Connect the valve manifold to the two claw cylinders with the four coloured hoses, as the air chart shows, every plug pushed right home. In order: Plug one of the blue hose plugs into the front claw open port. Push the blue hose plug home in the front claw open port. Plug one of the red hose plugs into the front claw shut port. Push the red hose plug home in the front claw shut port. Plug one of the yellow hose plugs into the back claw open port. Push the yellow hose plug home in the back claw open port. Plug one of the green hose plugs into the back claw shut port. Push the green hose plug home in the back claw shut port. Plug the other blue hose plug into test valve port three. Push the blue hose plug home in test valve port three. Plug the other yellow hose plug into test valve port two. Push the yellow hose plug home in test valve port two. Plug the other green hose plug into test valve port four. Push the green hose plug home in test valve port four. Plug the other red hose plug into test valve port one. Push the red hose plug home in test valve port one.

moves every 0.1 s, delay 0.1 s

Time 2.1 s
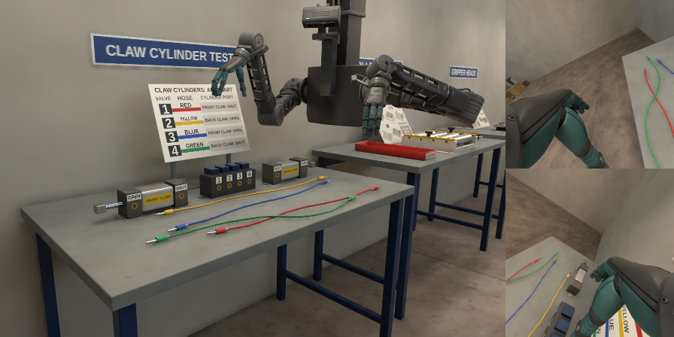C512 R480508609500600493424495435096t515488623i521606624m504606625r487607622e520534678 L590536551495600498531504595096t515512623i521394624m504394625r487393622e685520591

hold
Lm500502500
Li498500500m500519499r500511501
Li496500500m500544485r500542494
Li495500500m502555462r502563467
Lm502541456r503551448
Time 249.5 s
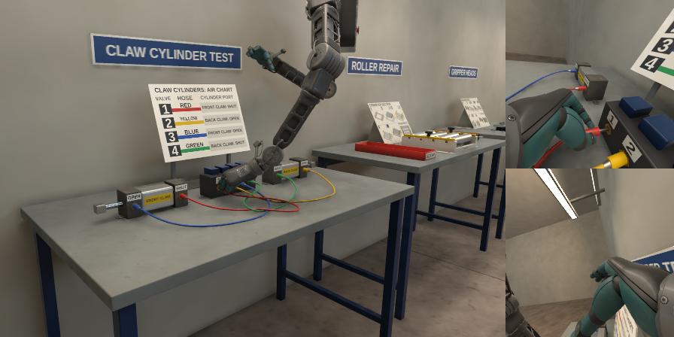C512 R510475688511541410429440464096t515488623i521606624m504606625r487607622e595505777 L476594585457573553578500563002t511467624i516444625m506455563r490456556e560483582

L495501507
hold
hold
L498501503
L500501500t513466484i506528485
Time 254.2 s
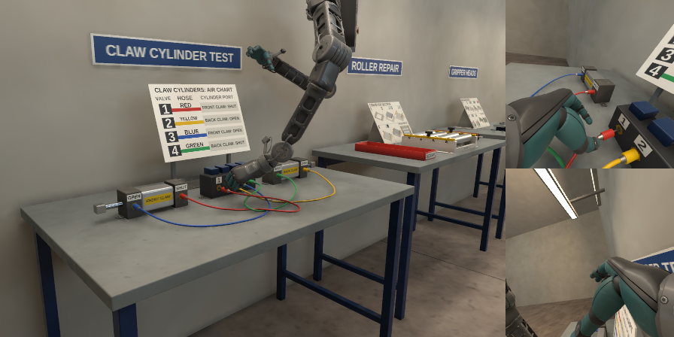C512 R510475688511542410429440464096t515488623i521606624m504606625r487607622e595505777 L483589578457573554578500563016t514475625i515432626m506457574r490459566e564477576

L492509512504493503500
L491512517505492504500
L491511514505492505500
L493511509503495503500
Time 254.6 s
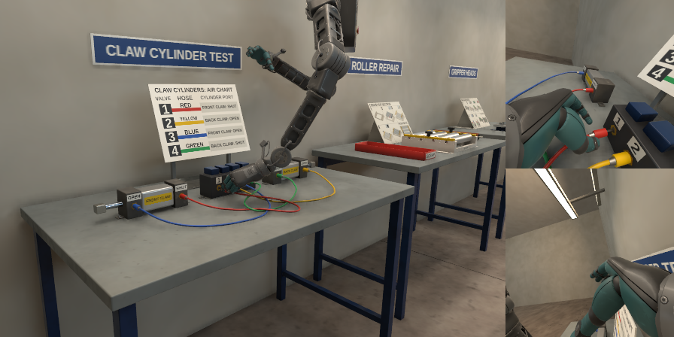C512 R510475688511542410429440464096t515488623i521606624m504606625r487607622e595505777 L479592583449567553572500570016t514475625i515432626m506457574r490459566e565483581

L496511505
L498506502
hold
hold
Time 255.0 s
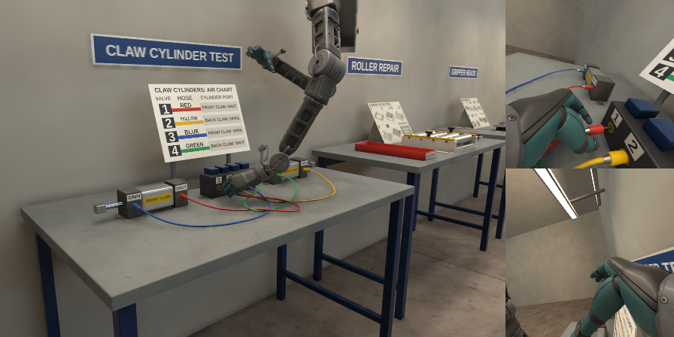C512 R510475688511542410429440464096t515488623i521606624m504606625r487607622e595505777 L478596585446566553570500572016t514475625i515432626m506457574r490459565e563488587

hold
Lt501494500i500506500
hold
Lt500494500i500506500
Lt500495500i500506500
Lt500500499i501506500
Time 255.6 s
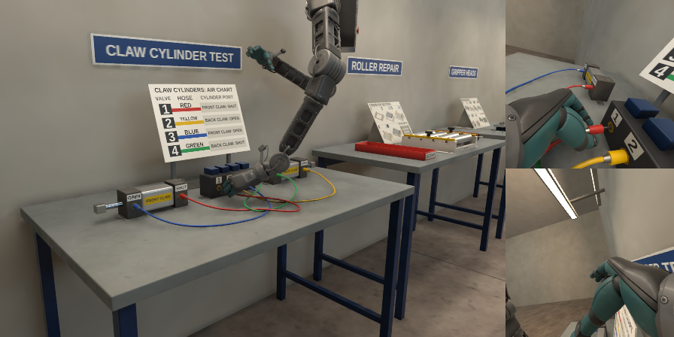C512 R510475688511542410429440464096t515488623i521606624m504606625r487607622e595505777 L478596585446566553570500572007t515469625i515438626m506457574r490459566e563488587

Lt500501500i501507500
Lt500499500i500504500
Lt501489498i501509497m500500499r500500499
Lt502482495i503515494m500500497r500500497
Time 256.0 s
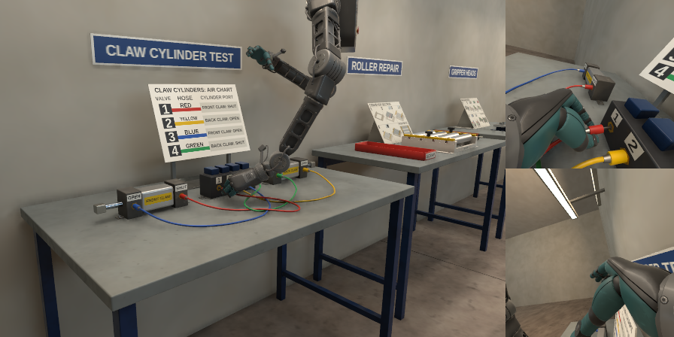C512 R510475688511542410429440464096t515488623i521606624m504606625r487607622e595505777 L478596585446566553570500572006t515470625i516442627m506457574r490459566e563488587

Li503515494
Lt501483495i502515494m500500497r500500497
L499499500498501498500i502516494m500500497r500500497
L498497499496503496500t502482495m500500497
